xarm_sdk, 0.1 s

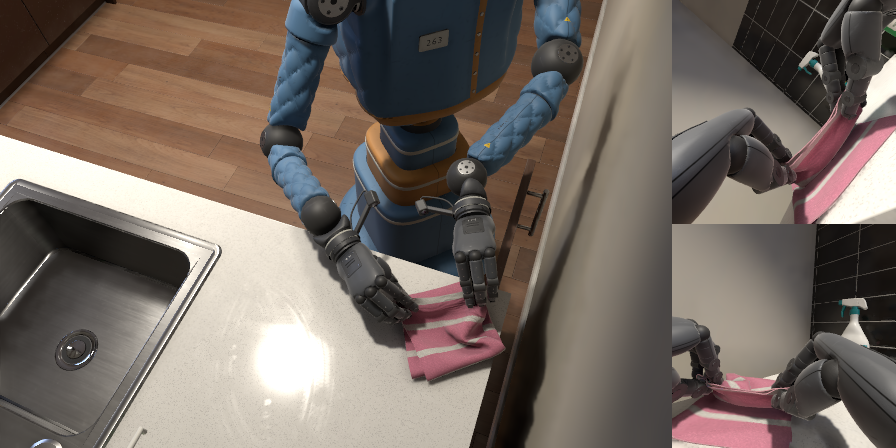R 625 -347 957, 64 48 -60, 76 -32 56, 0, tips 16 35 124, 24 48 124, 6 49 125, -13 48 120. L 655 -241 956, 74 -19 -65, -56 38 -74, 0, tips 15 -36 125, 24 -50 125, 6 -51 125, -13 -48 121. Camera 990 -549 1817, -55 15 -82, 38 92 -8
right.set_servo_cartesian([624.6, -346.8, 957.2, 136.7, -34.7, 95.4])
right.set_gripper_position(0)
right.move_thumb(15.5, 34.7, 124.5)
right.move_index(23.6, 48.3, 124.2)
right.move_middle(5.6, 48.5, 125.1)
right.move_ring(-12.6, 47.5, 120.4)
left.set_servo_cartesian([654.6, -241.3, 955.8, -131.3, 10.1, -113.0])
left.set_gripper_position(0)
left.move_thumb(15.4, -36.1, 124.7)
left.move_index(23.7, -49.9, 124.7)
left.move_middle(5.6, -51.1, 124.5)
left.move_ring(-12.6, -47.5, 120.5)

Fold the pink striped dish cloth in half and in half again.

right.set_servo_cartesian([628.5, -347.1, 960.3, 137.6, -35.0, 95.4])
right.move_thumb(17.9, 50.7, 119.6)
right.move_index(22.7, 42.2, 121.5)
right.move_middle(5.6, 44.1, 122.6)
right.move_ring(-12.8, 46.5, 119.9)
left.set_servo_cartesian([656.7, -242.3, 960.0, -131.0, 9.8, -113.4])
left.move_thumb(17.8, -51.5, 120.1)
left.move_index(22.6, -40.9, 121.4)
left.move_middle(5.6, -47.9, 123.0)
left.move_ring(-13.0, -47.3, 120.4)
